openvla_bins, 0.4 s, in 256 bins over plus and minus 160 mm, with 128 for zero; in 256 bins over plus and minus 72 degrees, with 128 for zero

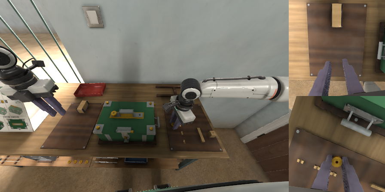R 160 156 526, 0 70 72, -24 -70 67, 24. L -391 75 436, 0 70 71, 99 -10 10, 28. Base. Head -6 46. Camera 1316, 0 -70 -72

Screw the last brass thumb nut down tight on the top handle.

106 91 90 128 89 88 2 128 128 128 128 128 128 56 128 128 128 128 128
